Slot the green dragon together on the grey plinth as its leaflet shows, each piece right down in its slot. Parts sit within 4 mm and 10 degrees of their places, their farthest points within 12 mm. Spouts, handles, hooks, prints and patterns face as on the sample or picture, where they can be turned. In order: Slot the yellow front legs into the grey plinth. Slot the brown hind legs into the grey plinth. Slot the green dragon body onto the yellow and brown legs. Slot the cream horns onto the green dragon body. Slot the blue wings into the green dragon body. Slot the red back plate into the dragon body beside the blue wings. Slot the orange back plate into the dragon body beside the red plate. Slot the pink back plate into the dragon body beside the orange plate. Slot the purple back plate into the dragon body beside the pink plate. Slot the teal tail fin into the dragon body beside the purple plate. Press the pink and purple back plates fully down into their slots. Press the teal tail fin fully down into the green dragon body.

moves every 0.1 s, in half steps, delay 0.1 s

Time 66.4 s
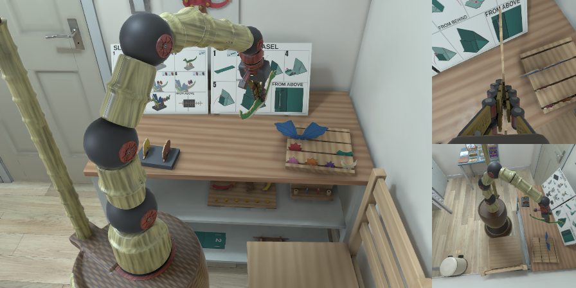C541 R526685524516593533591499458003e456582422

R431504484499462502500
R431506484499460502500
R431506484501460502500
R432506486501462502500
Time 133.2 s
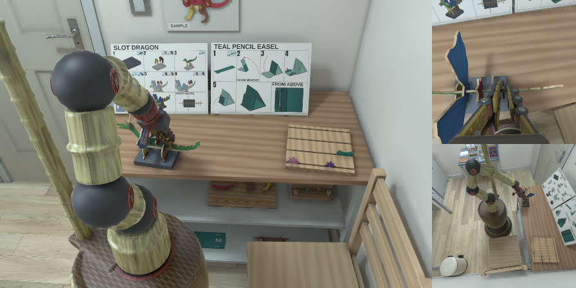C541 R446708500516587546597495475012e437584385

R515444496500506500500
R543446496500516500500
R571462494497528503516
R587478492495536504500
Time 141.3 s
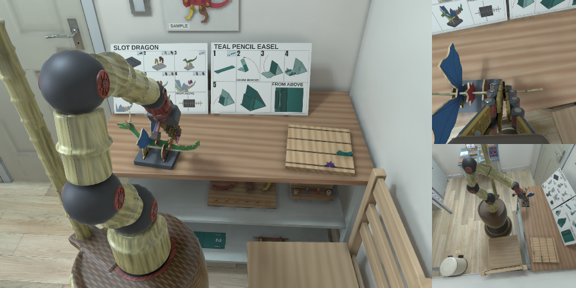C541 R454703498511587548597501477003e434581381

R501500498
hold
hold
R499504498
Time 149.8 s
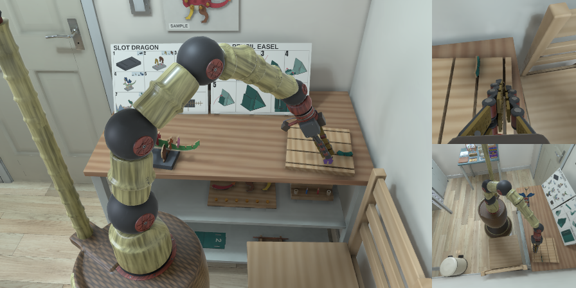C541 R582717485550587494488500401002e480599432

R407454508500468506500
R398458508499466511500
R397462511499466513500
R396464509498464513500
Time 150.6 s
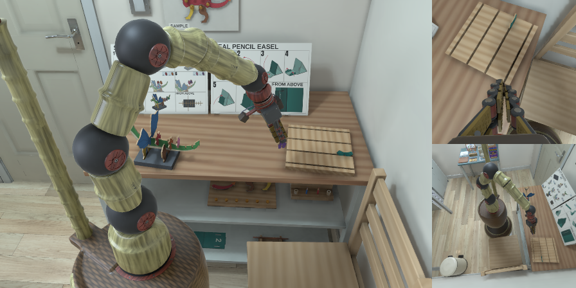C541 R542702489537592513535500406002e457584416

R395470509498462507500
R394470507499462504500
R394472507501464502500
R396472509502464499500
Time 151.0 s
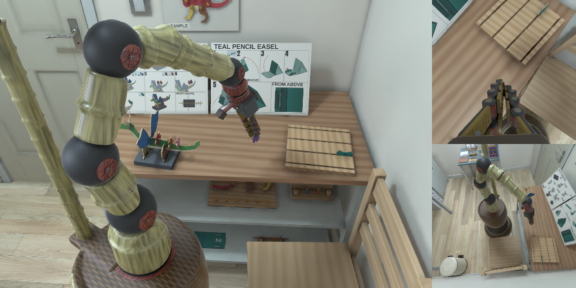C541 R520696491530593521558500419002e445580406

R400476508503464497500
R405478509507466496500
R409482507509468495500
R412484506510468497500
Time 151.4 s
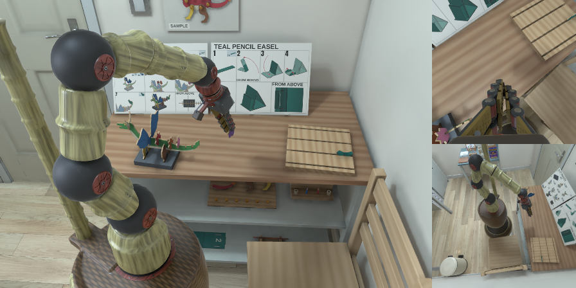C541 R499691493527591531576499436002e435578393

R417488507508470498500
R419492507508470498500
R421498506508470498500
R423502506508472498500
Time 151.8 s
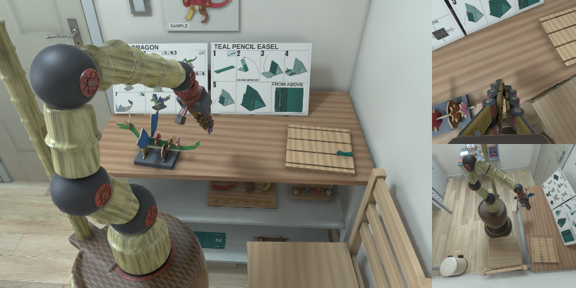C541 R479690494521588543590499456002e430580379

R427508506506474500500
R433516505504476501500
R443528504502480501500
R455536502501484502500
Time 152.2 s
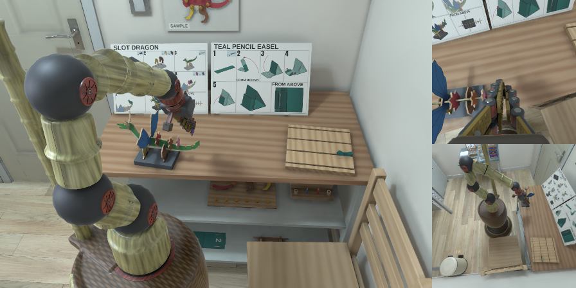C541 R465694496515586549596500472002e431581376

R469540501501488502500
R481540499
R491530498
R497518497
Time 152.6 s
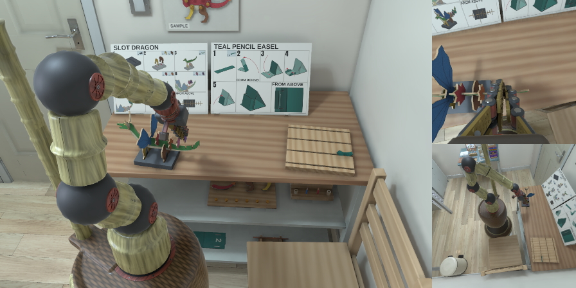C541 R460702496512586549597500477002e432581379

R501506496
hold
R501498498
hold
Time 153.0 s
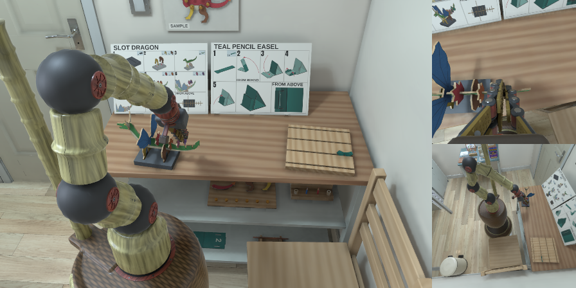C541 R460703496511586549597500477002e433581381

hold
hold
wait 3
R501504498501498502500
R501510498501500504500
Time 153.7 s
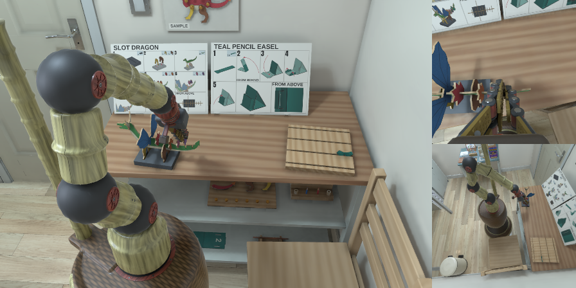C541 R460704496511586549597500477002e433581381

R501512498
R499508496
R499506496
R499504498
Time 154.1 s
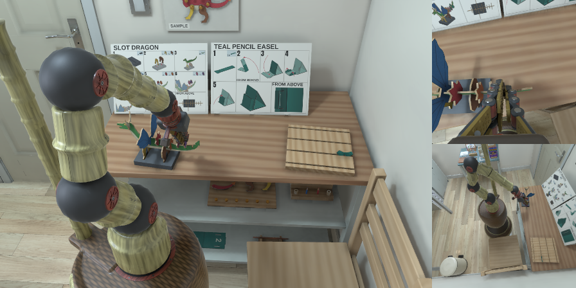C541 R460706496510586550597502477002e433582383

hold
hold
hold
R499498498500498500510
R499498498500498500504
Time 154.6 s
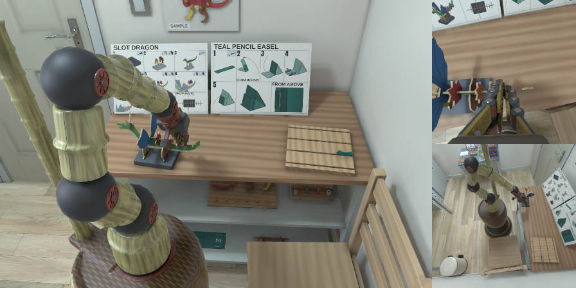C541 R460707496510586550597502477002e433582384

hold
hold
hold
hold
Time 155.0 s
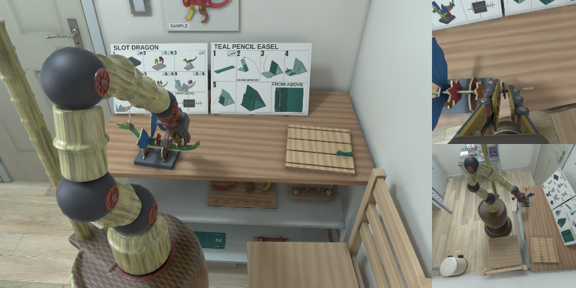C541 R460707496510586550597502478016e433582384

hold
hold
hold
hold
R501486498
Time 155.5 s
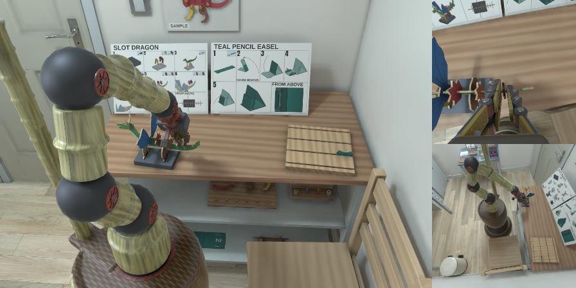C541 R460707496510586550597502478010e433582384

R501474498
R503462497500502500500
R510458497500504500500
R531464499500510500500
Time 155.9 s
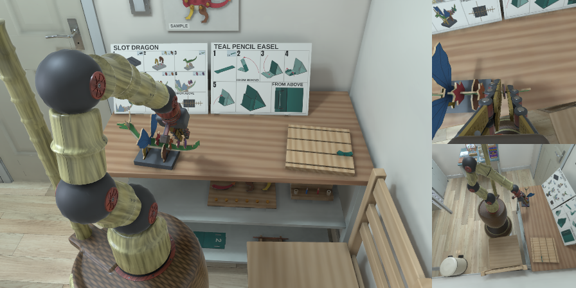C541 R461702496510586550597502477010e433581381

R558474500498518501518
R584486501494526502500
R601494502494530502500
R610500500492534502500
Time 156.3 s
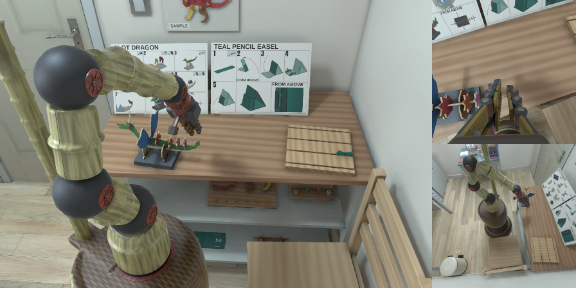C541 R474698497516588545593502463010e432580382

R612502499490534503500
R610504500489534505500
R610506500489536505500
R610508498491536505500
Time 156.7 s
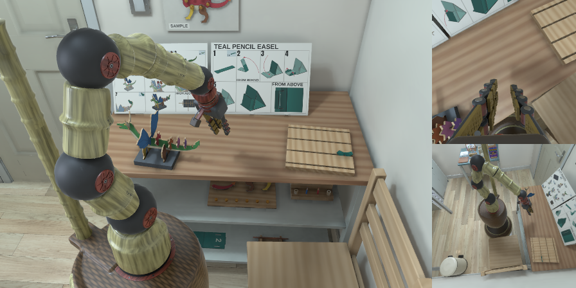C541 R497699497521591534581503442028e437579396

R610508498493534504500
R610510498492534502500
R608510500494534502500
R608510500498534501500
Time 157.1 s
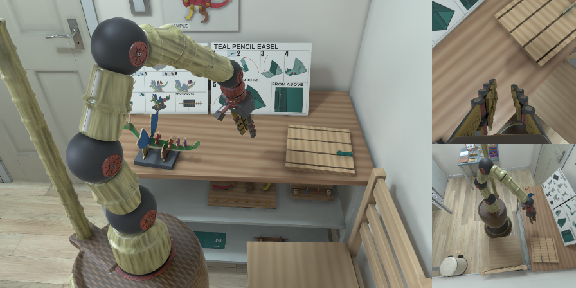C541 R523702498525594522562502421028e451581413

R608510500499536498500
R608510500501536496500
R609510502502534493500
R608510500502534491500
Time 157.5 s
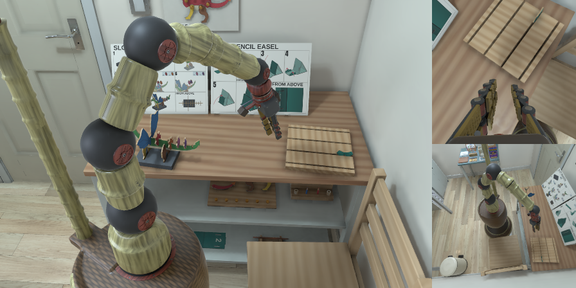C541 R543704498530594515543501410028e460584421

R608512500501534489500
R604512501502532487500
R602512502502532487500
R596510502502532487500
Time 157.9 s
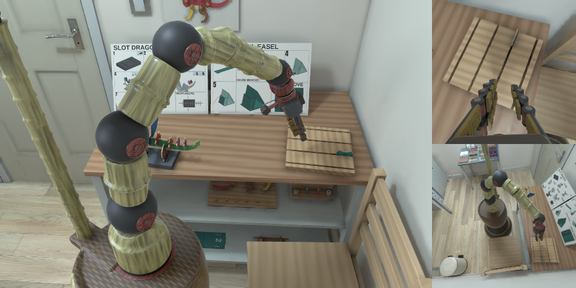C541 R569707499539592507517500401028e475592431

R592512503501530489500
R588512502501528489500
R584514501500526492500
R575514501500524494500
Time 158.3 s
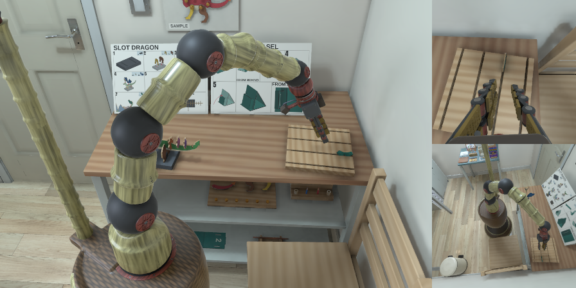C541 R588711499545589498496500400028e486601439

R569514501500522494500
R556518501501518496500
R544520500499514498500
R525518501
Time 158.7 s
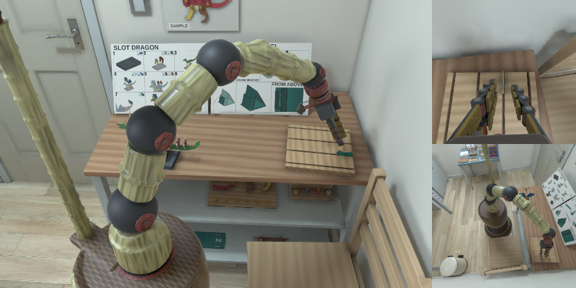C541 R601715499546589492482500402028e495609444

R509512502
R498506499501500498500
hold
hold
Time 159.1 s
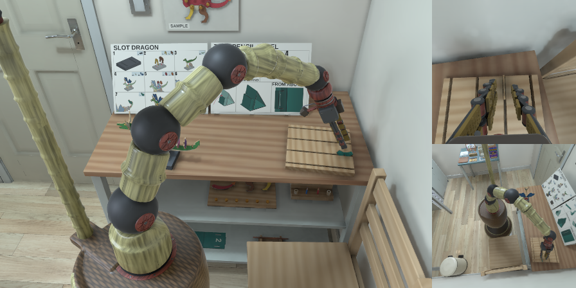C541 R602718499546588491481500402028e497611445

hold
hold
hold
R496494501
hold
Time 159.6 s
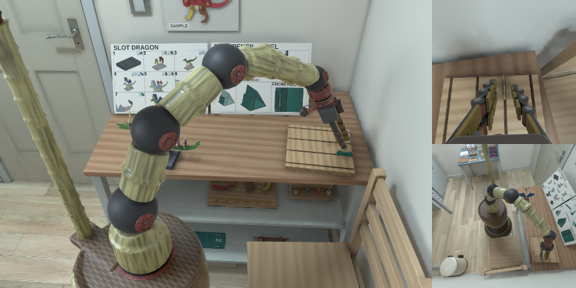C541 R602718500546588491481500402028e496611445

hold
hold
R498504499
R496512499
R496524499
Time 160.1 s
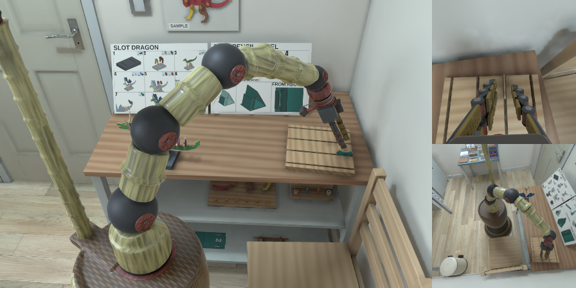C541 R602718500546588492481500402028e496611445

R498532499
R498532499
R498524499500500500472
R498514499
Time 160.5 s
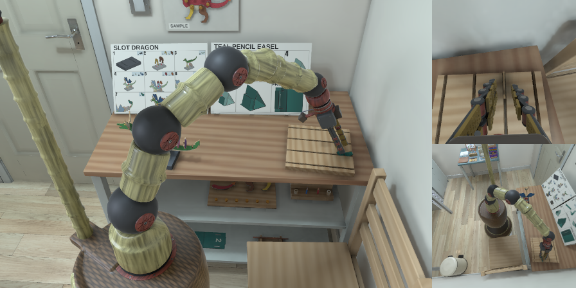C541 R602725500546588491481500402028e498614447

R498508499
R498502499
hold
hold
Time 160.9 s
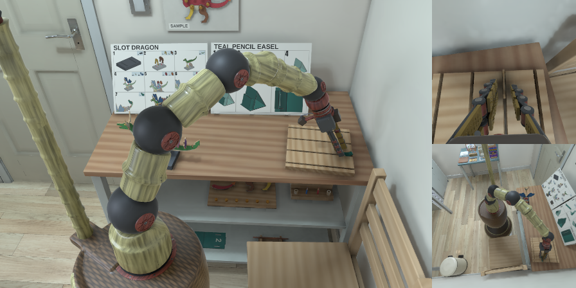C541 R602727500546588491481500402019e498615447

hold
hold
hold
hold
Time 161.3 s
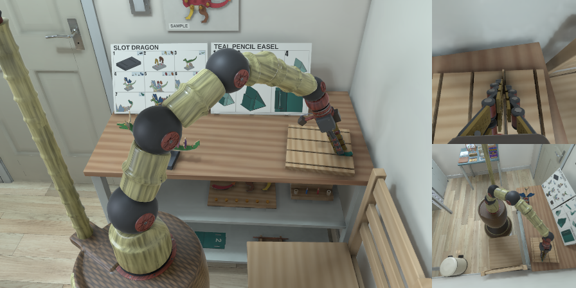C541 R602727500546588491481500402003e498615447

hold
R498486499
R498474499
R491460498500496500500
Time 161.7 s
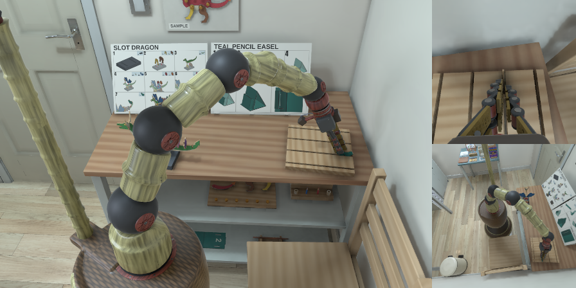C541 R602727500546588491481500402003e498615447

R480454497500488500500
R465450495501478502500
R454454492500470506500
R450458492500466508500
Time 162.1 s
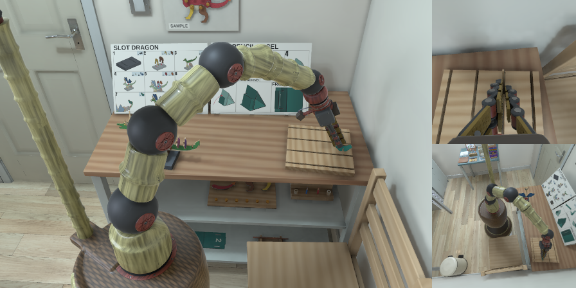C541 R597717499546589497493500400003e491605441

R448464492499464511500
R448468492499464513500
R448470492498464513500
R447472490498464513500
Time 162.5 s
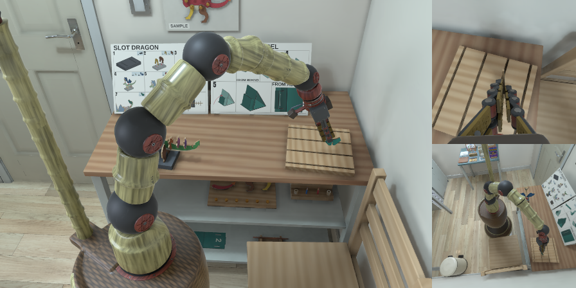C541 R587711498541591507516500401003e486599435

R445474491498462513500
R446472493497462511500
R446474493496462507500
R443476491497462503500
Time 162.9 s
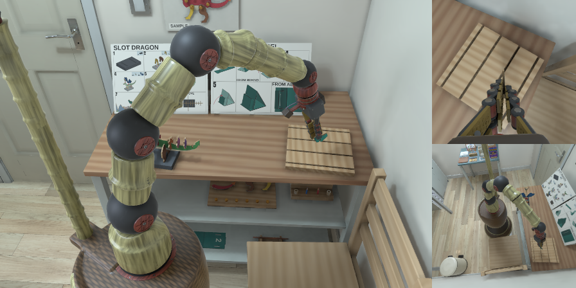C541 R576705496530594515542500409003e480592429

R443476489500462500500
R445474491504462499500
R447474490505462496500
R448474492507464494500
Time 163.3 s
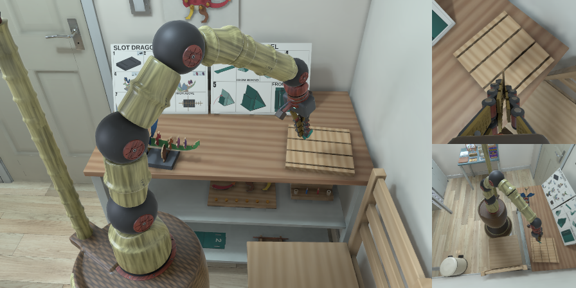C541 R564701494525594522566500425003e472587423

R450476492509464493500
R452480493509466495500
R454482492509468495500
R457482494507468496500
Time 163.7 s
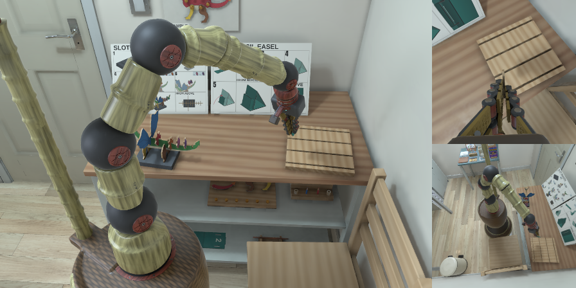C541 R554696493523591534583500444003e463583415

R457484494508470498500
R459486493506472498500
R462492492504474499500
R467498495504476499500
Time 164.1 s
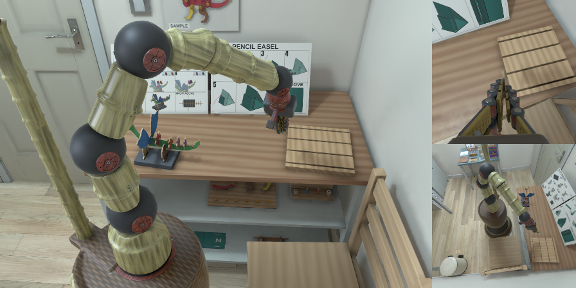C541 R544693492516589544594500466003e456582409

R474504495502480501500
R484508496
R493512496500496500500
hold
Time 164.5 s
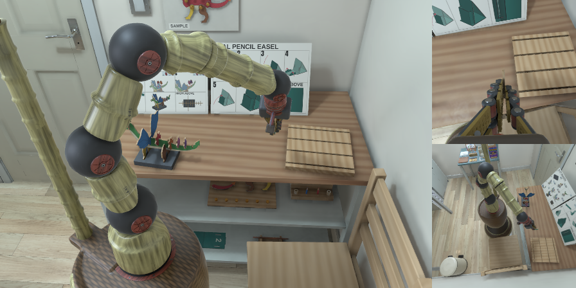C541 R539695491510588546597501477003e456583409

R498500499
hold
hold
hold
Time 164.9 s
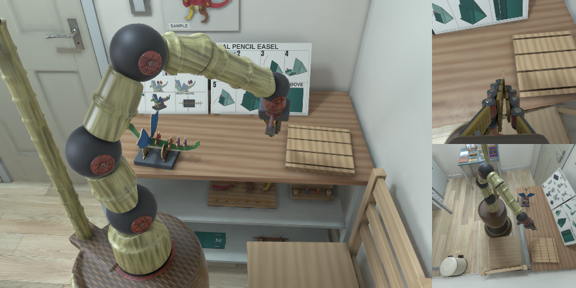C541 R539696491511588546597500477003e456583409

hold
R499498498
R501498498
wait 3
B499502500
B495507500
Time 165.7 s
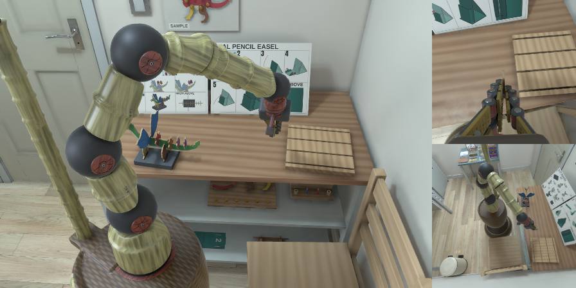C541 R539696491511588546597500477003e456583409

B489515500
B483524500
B478532500
B474538500
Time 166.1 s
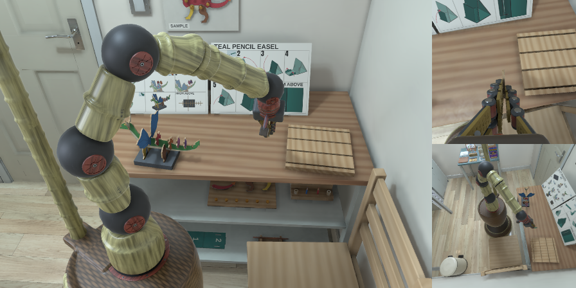C541 R532696491510588547597501477003e449583409

B471542499
B468546499
B466548500
B465549500
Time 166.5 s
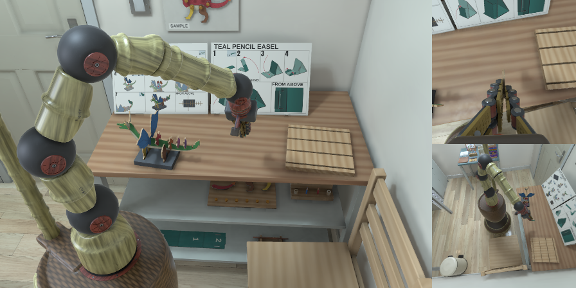C541 R508696491510588546597500477003e421583409

R498496499 B466549500
B468547500
B471542500
B474537500
